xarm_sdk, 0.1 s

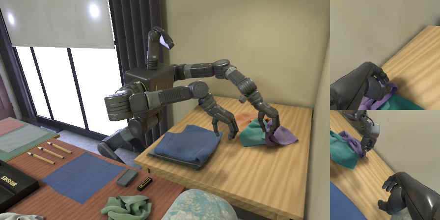R 561 -235 932, 0 0 -100, 97 26 1, 33, tips 15 23 124, 21 71 126, 4 71 125, -13 72 121, -27 73 109. L 699 -17 874, 6 -1 -100, -99 11 -6, 10, tips 16 -35 124, 21 -60 125, 4 -60 126, -12 -58 121, -28 -61 109. Base. Camera 812 -1046 1413, -50 77 -40, 85 52 -7
right.set_servo_cartesian([561.3, -235.4, 932.4, 179.7, -0.2, 105.2])
right.set_gripper_position(290)
right.move_thumb(15.2, 22.9, 124.2)
right.move_index(20.6, 70.8, 125.7)
right.move_middle(3.7, 70.5, 125.2)
right.move_ring(-12.8, 71.5, 121.5)
right.move_little(-27.4, 73.4, 109.3)
left.set_servo_cartesian([698.9, -17.3, 874.1, -176.4, 0.1, -96.6])
left.set_gripper_position(90)
left.move_thumb(15.6, -34.9, 124.0)
left.move_index(21.2, -59.9, 125.5)
left.move_middle(3.8, -60.3, 125.6)
left.move_ring(-12.2, -57.9, 121.2)
left.move_little(-27.7, -61.4, 109.5)
base.move(0.0, 0.0, 0.0)

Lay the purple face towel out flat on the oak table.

right.set_servo_cartesian([561.4, -235.3, 932.5, 179.7, -0.2, 105.2])
right.set_gripper_position(291)
right.move_thumb(15.1, 22.9, 124.9)
right.move_index(20.6, 70.7, 125.7)
right.move_middle(3.6, 70.5, 125.2)
right.move_little(-27.4, 74.1, 109.3)
left.set_servo_cartesian([689.6, -5.7, 899.6, -177.2, -0.1, -94.8])
left.set_gripper_position(320)
left.move_thumb(14.7, -23.2, 124.4)
left.move_index(21.7, -68.4, 125.0)
left.move_middle(3.9, -68.1, 125.5)
left.move_ring(-12.4, -67.3, 121.4)
left.move_little(-28.2, -69.0, 109.5)
base.move(-0.1, 0.0, 0.0)
